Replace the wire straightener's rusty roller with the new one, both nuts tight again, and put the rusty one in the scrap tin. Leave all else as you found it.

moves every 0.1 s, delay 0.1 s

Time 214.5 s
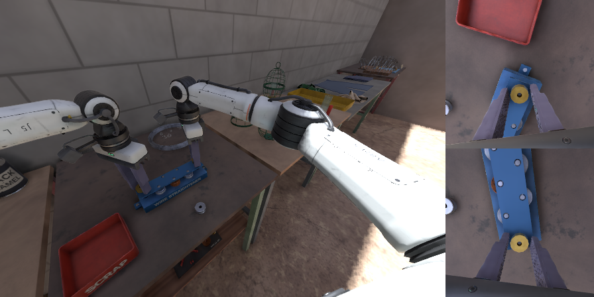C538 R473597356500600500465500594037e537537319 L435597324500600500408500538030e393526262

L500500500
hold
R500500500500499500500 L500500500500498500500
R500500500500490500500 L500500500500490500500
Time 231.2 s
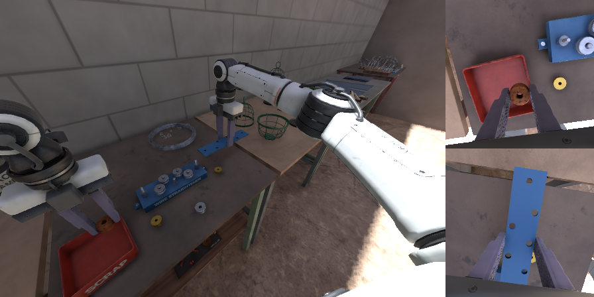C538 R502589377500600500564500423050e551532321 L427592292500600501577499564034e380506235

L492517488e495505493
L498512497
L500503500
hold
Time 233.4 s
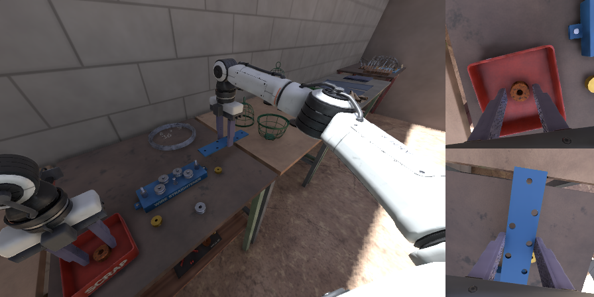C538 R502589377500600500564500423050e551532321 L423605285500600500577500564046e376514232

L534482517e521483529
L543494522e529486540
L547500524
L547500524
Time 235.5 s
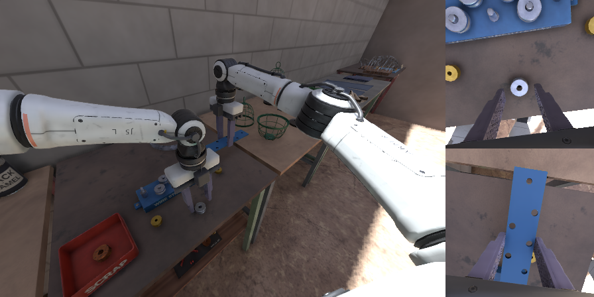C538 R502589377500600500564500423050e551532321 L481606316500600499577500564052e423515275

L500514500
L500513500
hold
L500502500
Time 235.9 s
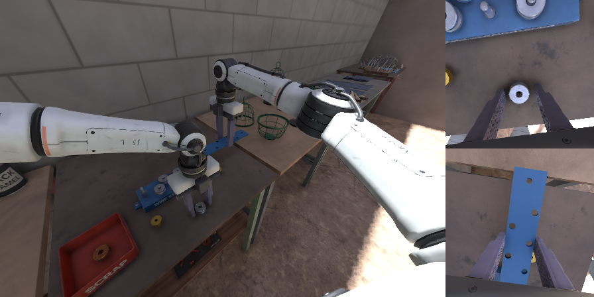C538 R502589377500600500564500423050e551532321 L481613316500600499577500564052e424518276

hold
L500500499501500500472
hold
L500499500500500500500
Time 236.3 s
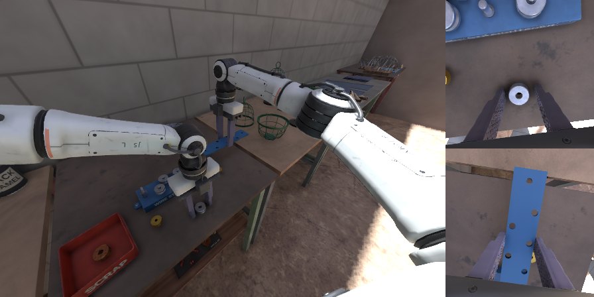C538 R502589377500600500564500423050e551532321 L481613316500600500577500564052e424518276

hold
hold
hold
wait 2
L500489500
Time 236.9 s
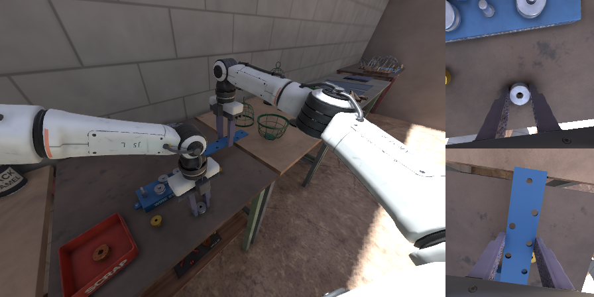C538 R502589377500600500564500423050e551532321 L481613316500600500577500564033e424518276

L499478500
L497467501
L494462504
L483467514
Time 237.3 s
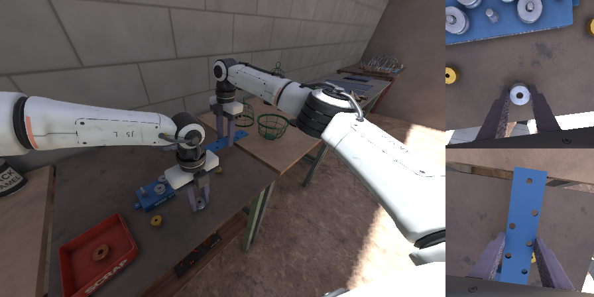C538 R502589377500600500564500423050e551532321 L481602317500600500577500564033e422512274

L473479523
L467490528
L465497529
L468500526
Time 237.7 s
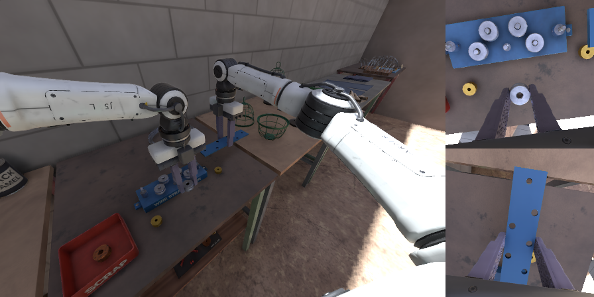C538 R502589377500600500564500423050e551532321 L468594327500600500577500564033e418513273

L473500522
L481502516
L488504510
L494507505
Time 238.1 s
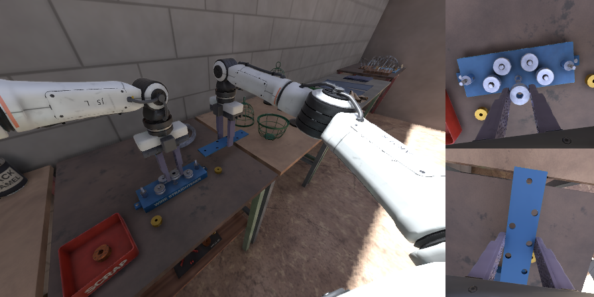C538 R502589377500600500564500423050e551532320 L458595336500600500577500564033e417517274

L497508502
L499505501
L500501500
hold
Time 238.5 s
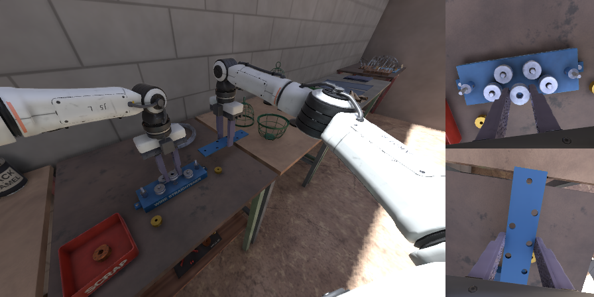C538 R502589377500600500564500423050e551532320 L457597337500600500577500564033e417518274

hold
L500500499
L500502499
L500504500
L500505500
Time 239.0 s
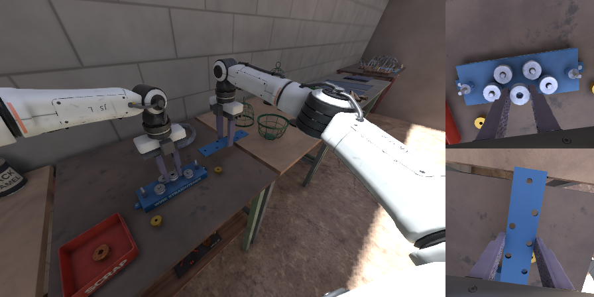C538 R502589377500600500564500423050e551532321 L457598337500600500577500564033e417519274

L500505499
L500505499
L500505500
L500505500
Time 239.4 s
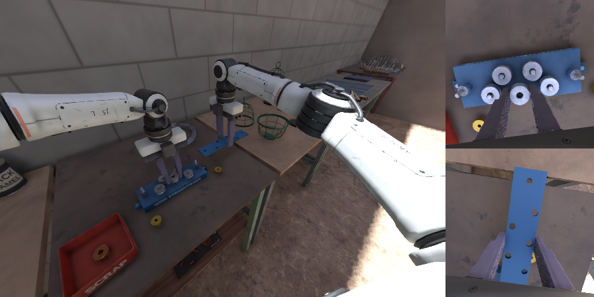C538 R502589377500600500564500423050e551532320 L457601337500600500577500564033e417520275

L500505499
L500505499
L500505500
L499505500
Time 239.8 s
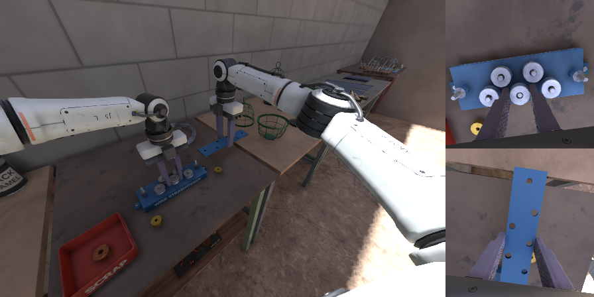C538 R502589377500600500564500423050e551532321 L457603337500600500577500564033e417521275

L500504500
hold
hold
L500500499500500500510
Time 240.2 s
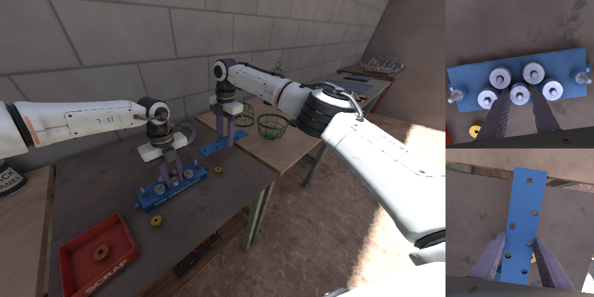C538 R502589377500600500564500423050e551532321 L457605337500600500577500564033e417522275

hold
hold
hold
hold
L500492500
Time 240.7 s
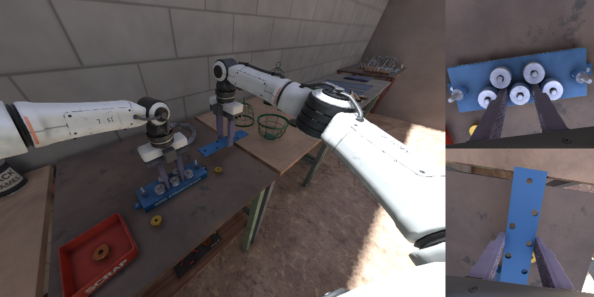C538 R502589377500600500564500423050e551532321 L457605337500600500577500564043e417522275

L500480500
L499471497
L497468492500500500505
R494498495 L492477478
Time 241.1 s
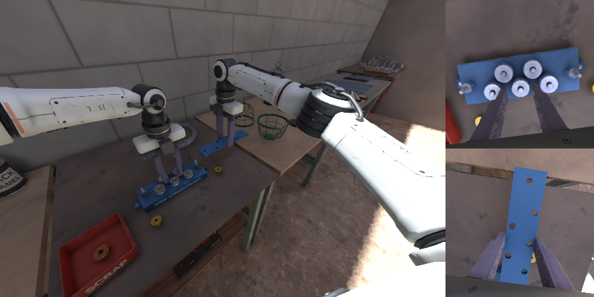C538 R502589377500600500564500423050e550532321 L456594335500600500577500564043e415516273

R485498488 L486491463
R476499481 L482498454e464483472
R471499477 L481500451
R469499475 L482500452
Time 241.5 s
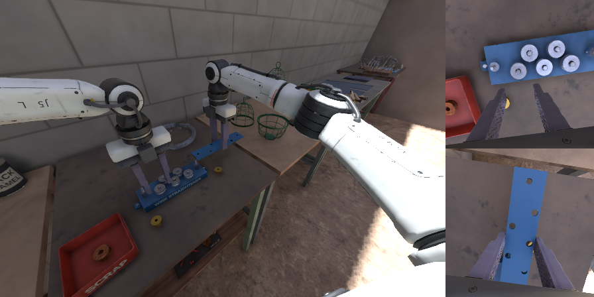C538 R492589370500600500564500423050e548533320 L449591317500600501577500564048e400509261

R467500475e487498497 L483500454
R467500475e483499497 L486501462
R468499475e483498496 L490501473
R468500475 L495500484
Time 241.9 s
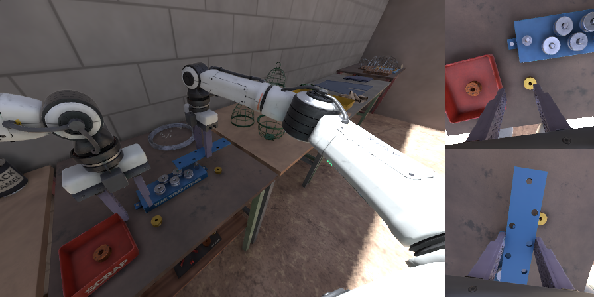C538 R480590360500600500564500423050e543533320 L443591302500600501577499564048e391507252

R468500475 L498500494
R467500475
R467500475
R471499477
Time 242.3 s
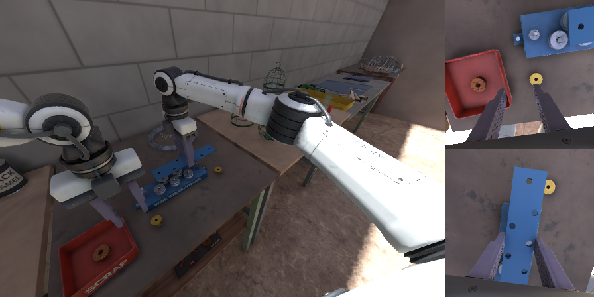C538 R463591347500600500564500423050e531533316 L442591299500600500577500564048e389507249

R475499480
R482501486
R489503492
R495505496
